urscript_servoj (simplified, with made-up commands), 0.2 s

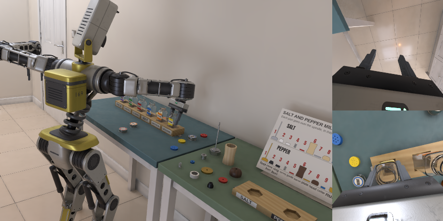R joints 90 61 -101 90 -75 93 -132, 402 -328 66, -32 11 -94, 33 94 0, 46. L joints 68 117 -68 99 -80 90 -148, 215 594 163, 0 0 -100, -74 67 0, 63. Torso joints 422. Base. Camera -984 -1035 644, 83 45 -32, 50 -86 10
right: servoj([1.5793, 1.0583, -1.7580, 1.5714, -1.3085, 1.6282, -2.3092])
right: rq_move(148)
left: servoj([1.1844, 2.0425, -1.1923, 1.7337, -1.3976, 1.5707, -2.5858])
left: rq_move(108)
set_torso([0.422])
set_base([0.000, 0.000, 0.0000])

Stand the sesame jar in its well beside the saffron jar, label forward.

right: servoj([1.5779, 1.0580, -1.7588, 1.5712, -1.3095, 1.6258, -2.3095])
right: rq_move(106)
left: servoj([1.1842, 2.0420, -1.1914, 1.7336, -1.3977, 1.5716, -2.5853])
set_base([0.000, 0.000, -0.0001])
